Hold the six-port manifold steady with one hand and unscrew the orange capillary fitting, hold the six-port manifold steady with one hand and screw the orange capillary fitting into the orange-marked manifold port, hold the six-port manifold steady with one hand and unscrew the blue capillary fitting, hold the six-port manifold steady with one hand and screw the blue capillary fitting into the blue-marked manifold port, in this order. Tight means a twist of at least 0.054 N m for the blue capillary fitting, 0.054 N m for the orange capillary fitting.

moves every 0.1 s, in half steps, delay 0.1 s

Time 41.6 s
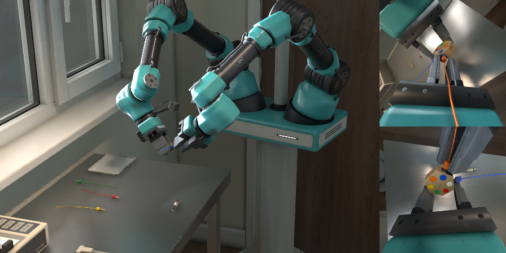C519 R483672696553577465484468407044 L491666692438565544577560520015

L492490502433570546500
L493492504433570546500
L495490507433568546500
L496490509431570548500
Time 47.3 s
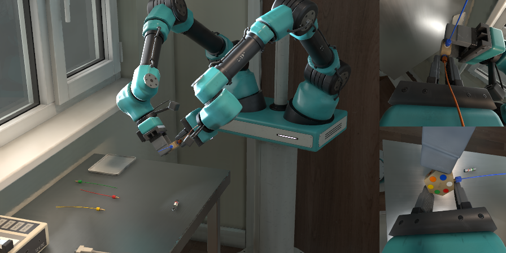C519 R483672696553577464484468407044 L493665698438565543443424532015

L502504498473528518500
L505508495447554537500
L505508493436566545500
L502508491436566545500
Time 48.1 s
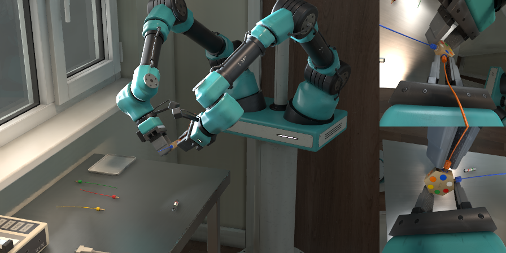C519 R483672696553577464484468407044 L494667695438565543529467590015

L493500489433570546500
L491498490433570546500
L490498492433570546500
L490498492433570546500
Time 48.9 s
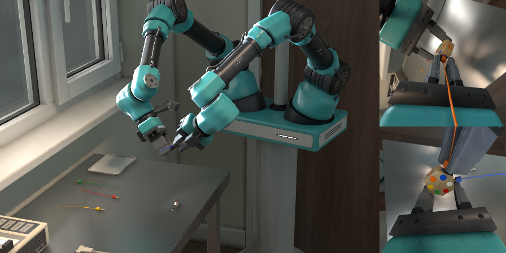C519 R483672696553577464484468407044 L490666692437565543571570497015

L493490504433568546500
L495490505433570546500
L496492509434568546500
L498492511434568546500
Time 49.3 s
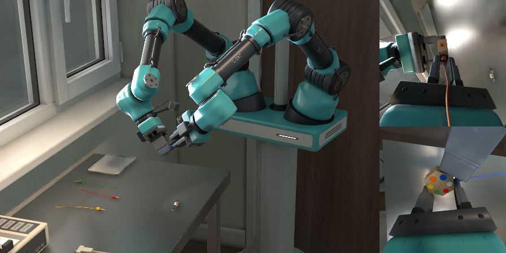C519 R483672696553577464484468407044 L489664692438565544526570433015

L500494510434568546500
L500494510436566543500
L503496512434566546500
L505496511436566545500
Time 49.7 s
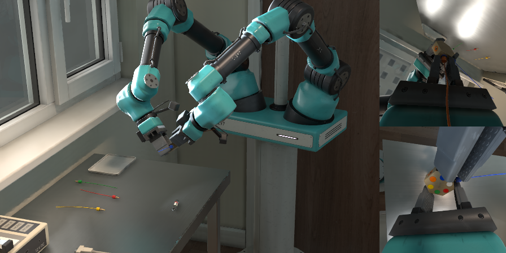C519 R483672696553577464484468407044 L489662695438565543467528410015

L509500510436568543500
L508502508436566543500
L510504508434568546500
L510506506436566545500
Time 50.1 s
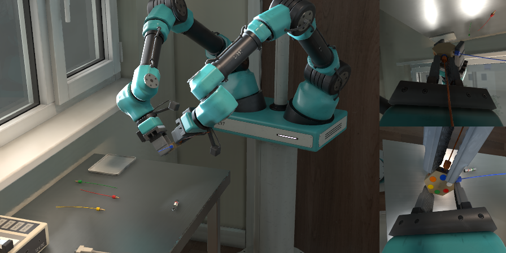C519 R483672696553577464484468407044 L490662697438565543427471438015

L509506504436564543500
L507504503452548533500
L504502501473528518485
L502502500490512509500
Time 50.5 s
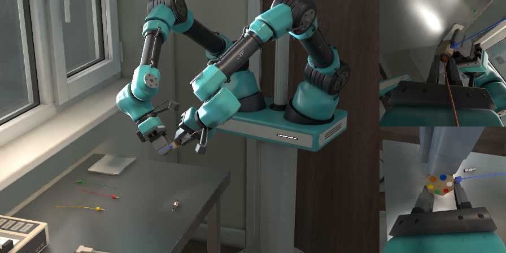C519 R483672696553577464484468407044 L492663698437565543425435489015

L500500500497504503500
hold
hold
hold
L496498499527472482500
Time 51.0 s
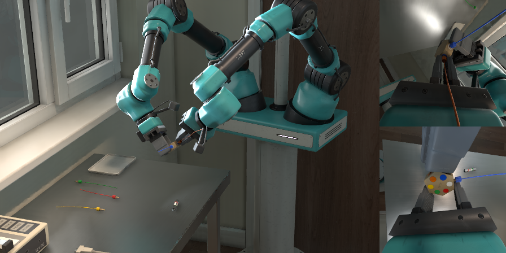C519 R483672696553577464484468407044 L492663698438565543426433494008

L491494498553444463500
L491494496564434457500
L490496494566434456500
L492498492564434457500
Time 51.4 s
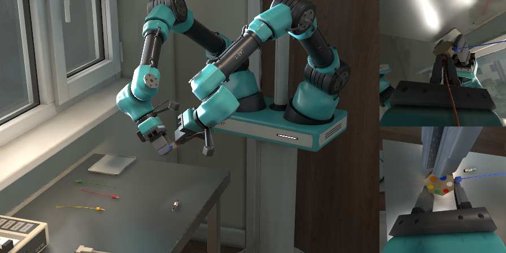C519 R483672696553577464484468407044 L491662697438565543423459451008

L492498492564434455500
L493500489566432454500
L493502489564432457500
L497504488564432457500
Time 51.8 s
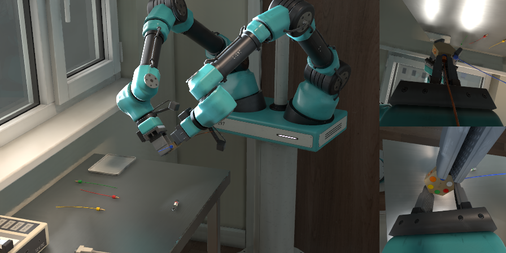C519 R483672696553577464484468407044 L489662695438565544455516412008

L498506490564434457500
L500508490566432454500
L502508491566432454500
L505508493566430454500
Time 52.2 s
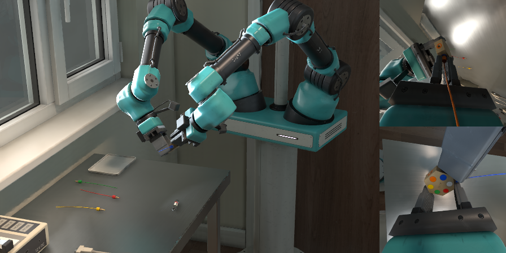C519 R483672696552577464484467407044 L489663693438565544513563424008

L505510495566430454500
L507510496567430454500
L508510498567430452500
L510508500567430452500
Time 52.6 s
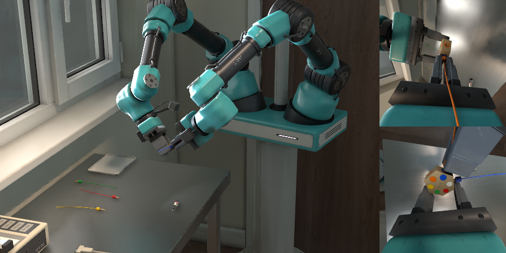C519 R483672696553577464484467407044 L490665692437565544564574482008

L509508502567430454500
L509506504566430454500
L510504508567428452500
L510502510567430452500
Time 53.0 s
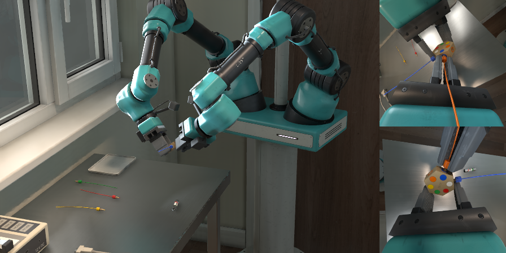C519 R482672696553577464484467407044 L492667692437565543576539551008

L509502510569430453500
L507500511567430454500
L505496511566432454500
L503494512566432454500
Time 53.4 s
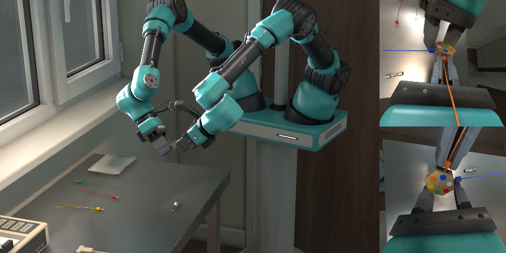C519 R483672696553577464484467407044 L494667694437565543541480589008

L500494510564434455500
L500492510566434454500
L498492509564434457500
L495492507562436457500
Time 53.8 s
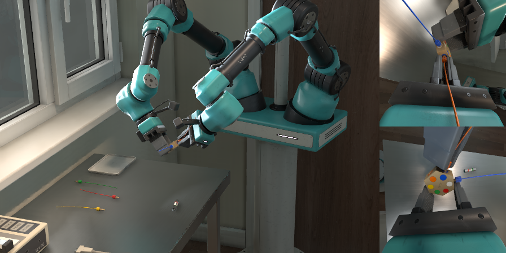C519 R483672696553577464484467407044 L494666697438565543482434573008

L495494505546452469500
L497496503527472482510
L498498500512488491507
hold
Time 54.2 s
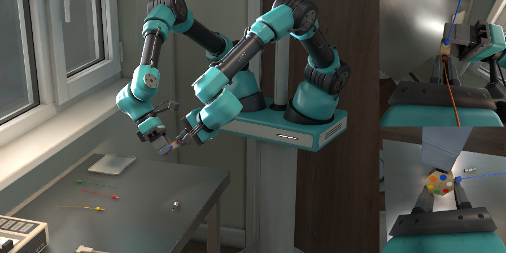C519 R483672696553577464484467407044 L493664698438565543445424535012

L500500500
hold
hold
L502504498473526518500
L505508495447554537500
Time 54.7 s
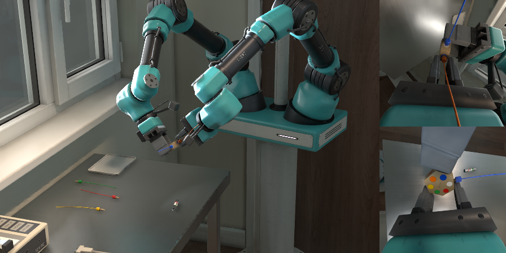C519 R483672696553577464484468407044 L493664698438565543445424535015

L505508493436566543500
L502508491436566545500
L502508489436568545500
L500508490436568545500
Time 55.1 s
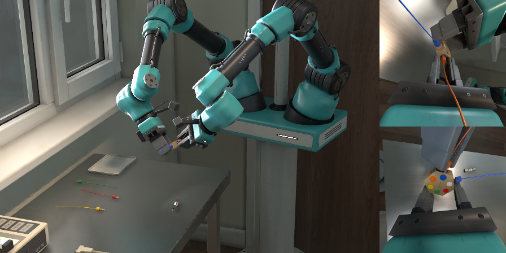C519 R483672696553577464484468407044 L494666696437565543498443582015

L498504490434568546500
L495502489433568546500
L493500487433568546500
L491500490433570546500
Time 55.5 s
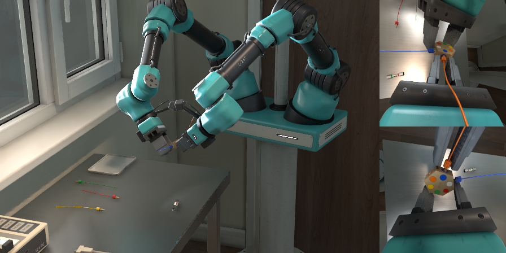C519 R483672696553577464484468407044 L493667694438565543554496584015

L492498492433570546500
L488496494431572548500
L488494494431572548500
L489492498433570546500
